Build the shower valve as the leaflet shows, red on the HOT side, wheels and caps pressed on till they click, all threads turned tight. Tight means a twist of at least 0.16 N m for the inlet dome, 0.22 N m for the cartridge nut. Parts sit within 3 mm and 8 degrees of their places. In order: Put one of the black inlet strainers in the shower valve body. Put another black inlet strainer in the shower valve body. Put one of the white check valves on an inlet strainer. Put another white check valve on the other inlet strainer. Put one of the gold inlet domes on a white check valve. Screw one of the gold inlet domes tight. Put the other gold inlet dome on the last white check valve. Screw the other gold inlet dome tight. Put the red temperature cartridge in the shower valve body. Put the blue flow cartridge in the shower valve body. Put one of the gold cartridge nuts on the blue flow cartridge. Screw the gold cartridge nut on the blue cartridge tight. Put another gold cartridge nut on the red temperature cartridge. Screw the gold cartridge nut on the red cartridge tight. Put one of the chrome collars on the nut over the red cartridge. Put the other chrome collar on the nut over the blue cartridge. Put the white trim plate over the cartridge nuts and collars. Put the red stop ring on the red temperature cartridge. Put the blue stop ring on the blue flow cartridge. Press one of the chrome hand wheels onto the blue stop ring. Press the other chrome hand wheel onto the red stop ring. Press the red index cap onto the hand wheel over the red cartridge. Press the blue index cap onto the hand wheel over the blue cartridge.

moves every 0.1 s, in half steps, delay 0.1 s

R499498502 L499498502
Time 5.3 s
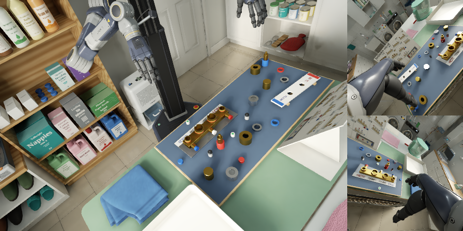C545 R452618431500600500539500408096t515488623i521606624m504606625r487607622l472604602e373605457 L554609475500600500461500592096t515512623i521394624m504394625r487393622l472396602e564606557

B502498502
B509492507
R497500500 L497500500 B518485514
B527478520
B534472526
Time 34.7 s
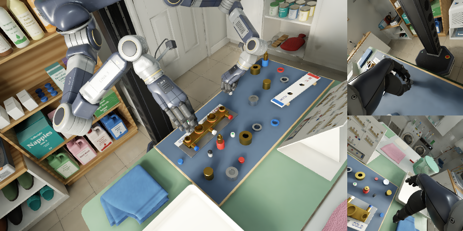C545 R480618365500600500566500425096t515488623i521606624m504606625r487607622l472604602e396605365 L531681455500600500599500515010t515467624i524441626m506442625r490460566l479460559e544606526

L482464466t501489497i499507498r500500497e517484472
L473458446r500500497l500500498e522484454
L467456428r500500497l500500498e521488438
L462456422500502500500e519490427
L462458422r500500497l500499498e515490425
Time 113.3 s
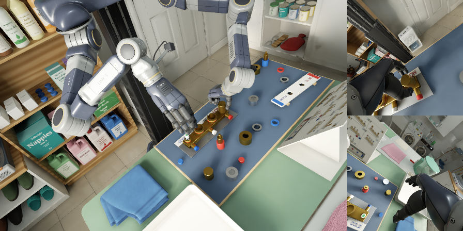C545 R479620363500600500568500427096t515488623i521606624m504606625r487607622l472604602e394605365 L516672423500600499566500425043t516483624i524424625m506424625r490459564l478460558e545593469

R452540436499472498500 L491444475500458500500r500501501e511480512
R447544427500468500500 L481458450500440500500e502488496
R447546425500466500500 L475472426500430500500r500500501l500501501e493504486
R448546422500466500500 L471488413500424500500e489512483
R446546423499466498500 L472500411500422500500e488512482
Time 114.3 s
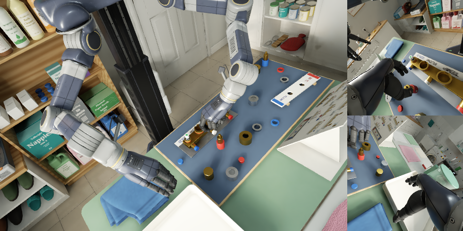C545 R454644326500600501597500474096t515488623i521606624m504606625r487607622l472604602e371615377 L504662384500600501592499538044t516483624i524424625m506423625r490460566l478461560e543592465

R498504501498498501500 L472508411497422499500e477482458
L471508413497422499500e468474449
L471510413499424498500e453460437
L473520420499426498500e436454425
R499500503 L475528426498430497500e419464422
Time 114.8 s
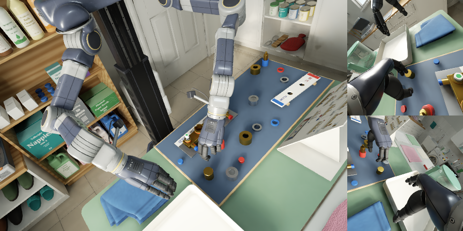C545 R453646325500600500597500476096t515488623i521606624m504606625r487607622l472604602e371615378 L496665359500600502543498590044t516483624i524424625m506423625r490460566l478461560e535586452

L481530446496442498500e425482437
L489530469496458498500
L498522489496476498500
hold
hold
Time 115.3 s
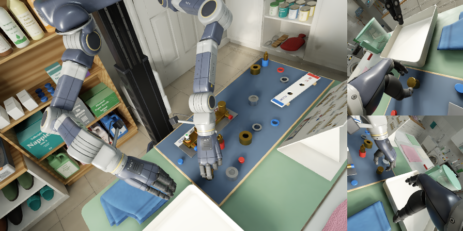C545 R453646325500600500597500476096t515488623i521606624m504606625r487607622l472604602e371615378 L492672348500600500504500600044t516483624i524424625m506423625r490460566l478461560e519581438

hold
hold
hold
hold
R499496506 L500498507
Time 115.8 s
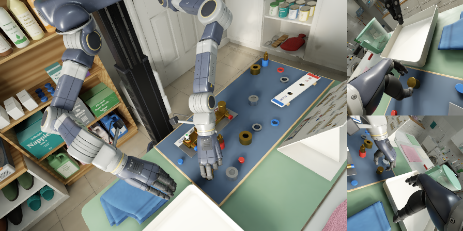C545 R453646325500600500597500476096t515488623i521606624m504606625r487607622l472604602e371615378 L492672348501600500504500600044t516483624i524424625m506423625r490460566l478461560e518581438

hold
hold
hold
L499508503
L498520501
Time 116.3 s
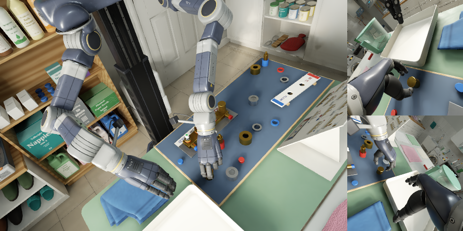C545 R453646326500600500597500476096t515488623i521606624m504606625r487607622l472604602e371615378 L493672349501600500504500600044t516483624i524424625m506423625r490460566l478461560e518580438

L499532503
L499540503500500500500
L499536503
L501524504
L501512504
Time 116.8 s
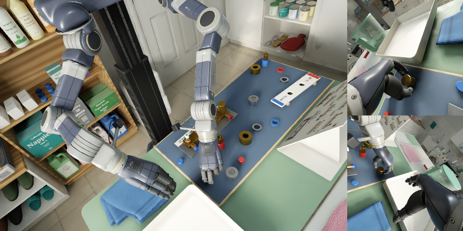C545 R453646325500600500597500476096t515488623i521606624m504606625r487607622l472604602e371615378 L493682348500600500504500600044t516483624i524424625m506423625r490460566l478461560e516588438

hold
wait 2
Lt499495500i500505500m500505500
hold
Li500505500m500505500
Lt500496500i500505500m500505500
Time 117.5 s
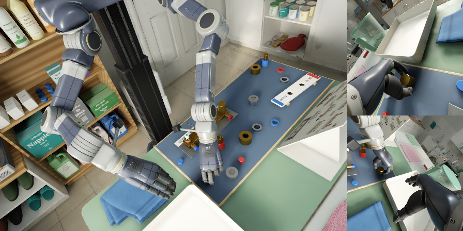C545 R453646326500600500597500476096t515488623i521606624m504606625r487607622l472604602e371615378 L493683348501600500504500600037t515480624i524428625m506427625r490460566l478461560e515590438

L498498504500498500500i500505500m500505500
Lt500496500i500505500m500505500
Lt501495499i500503499m500503499
L501498504t502480495i499509498m500508497r500500498l501499498
Lt504467489i498515495m499515494r500500497
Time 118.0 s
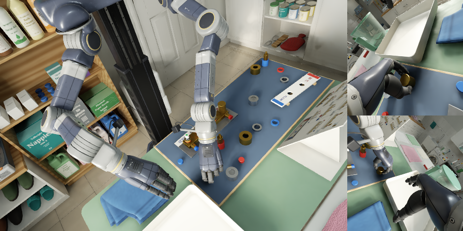C545 R453646325500600500597500476096t515488623i521606624m504606625r487607622l472604602e371615378 L492683348501600500503500600031t515478624i524432626m506432626r490460566l478461560e515590437

L501498504500498500500t504463486i497518494m499517493l501500497
Lt504463485i497519493m499519492r500500497l501500497
L499494503500498500500i497520493r500500497
L501480504500492500500r500500497l500500498
L498466508500486500500r500500497l500500498e507472500
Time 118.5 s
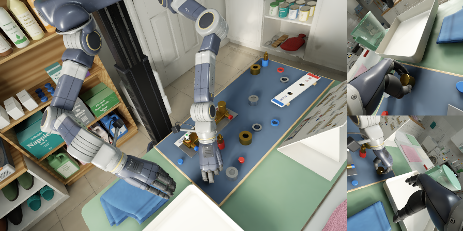C545 R453646326500600500597500476096t515488623i521606624m504606625r487607622l472604602e371615378 L492683348500600501502499600027t515475624i523433625m505433625r490460562l479461556e515589437

L493460519500474500500e514472503
L487460531500464500500r500499497l500499498e515474504
L485458532498460501500e512478504
L483458540500452500500e507484503
L473458564500434500500r500499498l500499498e498492497
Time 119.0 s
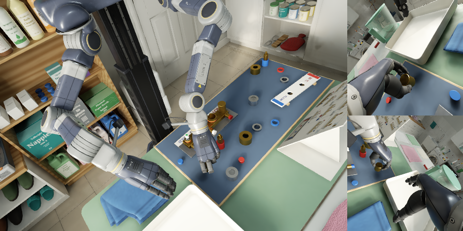C545 R453646326500600500597500476096t515488623i521606624m504606625r487607622l472604602e371615378 L490673353500600500476500597027t515475624i523433625m505433625r490459558l479460553e518581438

L463458585500420500500e487490492
L458462593500416500500e468488481
L458468595502416499500t503464485r499498499e458496477
L459476594503418501500e457506478
L464484584503426501500e463516484
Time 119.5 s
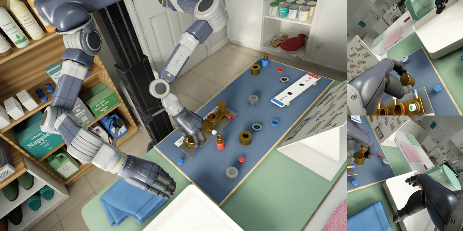C545 R453646326500600500597500476096t515488623i521606624m504606625r487607622l472604602e371615378 L481663374500600499419501558027t515475624i523433625m505433625r490458556l478459551e514578435

L474500563503444501500e467514486
L485510539503464501500e471510488
L493508519e484506494
L496502508503496501500e493500497
hold
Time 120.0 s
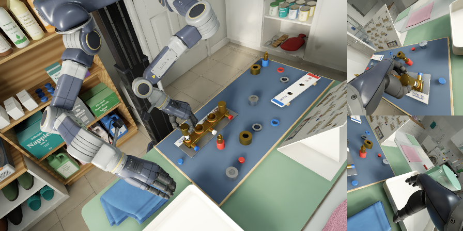C545 R453646325500600500597500476096t515488623i521606624m504606625r487607622l472604602e371615378 L475662387500600499402500518027t514475624i524433625m505432625r490457556l478459551e507580433

hold
L499510503
L501522502
L499534503
L499540503
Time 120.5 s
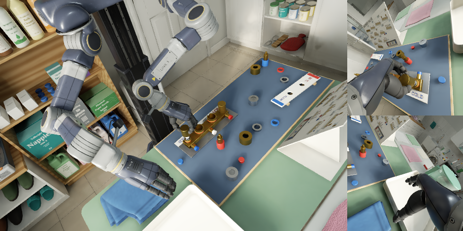C545 R453646326500600500597500476096t515488623i521606624m504606625r487607622l472604602e371615378 L475664387500600500401500517027t514475624i524433625m505432625r490457556l478459551e506582432

L499534503
L499522503
Le494500499
hold
hold
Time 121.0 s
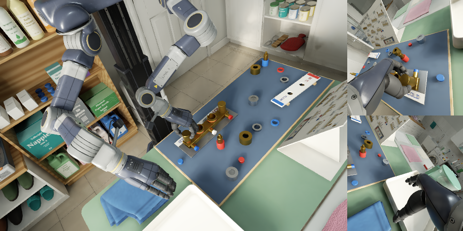C545 R453646325500600500597500476096t515488623i521606624m504606625r487607622l472604602e371615378 L475672387500600500402500517027t514475624i524433625m505432625r490457556l478459551e505586432

hold
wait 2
L501498502t506464485
hold
L502498503
hold
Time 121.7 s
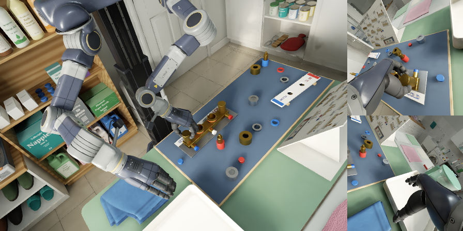C545 R453646325500600500597500476096t515488623i521606624m504606625r487607622l472604602e371615378 L475672387500600500402500517027t514475624i524433625m505433625r490457556l478459551e504586432

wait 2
L501500504
L502502503500508500500
L502502503500546500500
L502500503500584500500e553468518
L504498502498604501500e560452522
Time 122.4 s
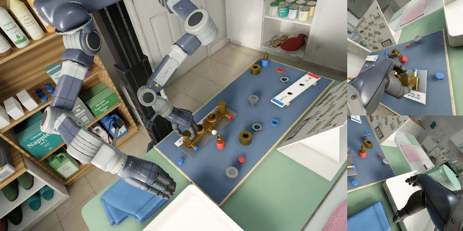C545 R453646325500600500597500476096t515488623i521606624m504606625r487607622l472604602e371615378 L475673387500600501405500532027t515475624i523433625m505433625r490457556l478459551e507585433

L502498503500608500500
L502500503500608500500
L501500502500608500500t502464485
L502498503498606501500e549458537
L502498503498602501500
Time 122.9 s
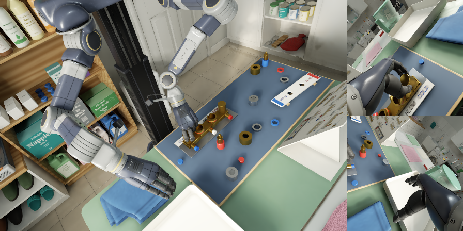C545 R453646326500600500597500476096t515488623i521606624m504606625r487607622l472604602e371615378 L476673387500600501475499597027t516475624i523433625m505433625r490457556l478459551e525574442

L502498503500592500500e499442506
L502498503500580500500
L501498502498570501500
L501498502497554502500e481484489
L502498503500536500500e499502498
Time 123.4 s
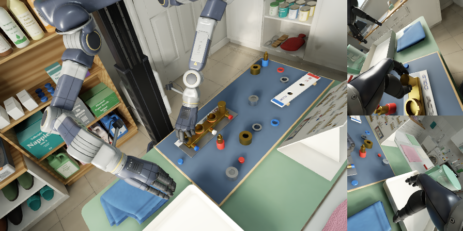C545 R453646325500600500597500476096t515488623i521606624m504606625r487607622l472604602e371615378 L476673387501600500554500584027t516475624i523433625m505433625r490457556l478459551e524560443

L502498503502526499500
L502498503500524500500t501464485
L502498503500524500500
L502498503500524500500
L504498502498524501500
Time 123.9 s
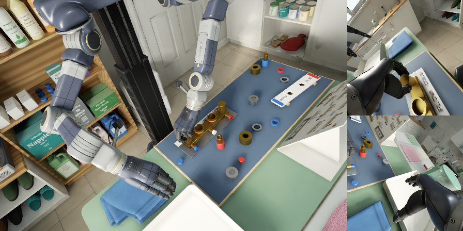C545 R453646325500600500597500476096t515488623i521606624m504606625r487607622l472604602e371615378 L475673387500600500575499566026t514474624i524433625m505433625r490457556l478459551e525562443

L503498501498526501500
L501498502500536500500e503526498
L500498500500566500500e507552500
Re503502498 L500498500498594501500e498584494
Re502502499 L503498501497606499500e470586477
